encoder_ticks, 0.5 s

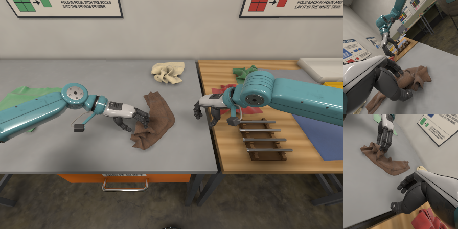R joints 85 48 -87 111 65 -52 24, 510 -124 892, 0 0 -100, 71 71 0, 40, tips 15 19 124, 21 74 125, 4 74 125. L joints 69 49 -73 91 119 -50 -66, 497 133 864, 3 -31 -95, -9 95 -31, 52, tips 15 -13 124, 21 -80 126, 4 -81 125. Torso joints 264. Base. Head 0 49. Camera 164 0 1316, 66 0 -75, 0 -100 0
3020,2589,1059,3308,2784,1458,2317,40,15,19,124,21,74,125,4,74,125,2828,2608,1218,3087,3402,1481,1299,52,15,-13,124,21,-80,126,4,-81,125,264,0,0,2048,2049,2602

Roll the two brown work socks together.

3019,2588,1058,3307,2783,1460,2317,40,15,20,124,21,74,125,4,74,125,2823,2597,1197,3072,3408,1500,1280,53,15,-13,124,21,-81,126,4,-81,125,265,0,0,2048,2049,2602
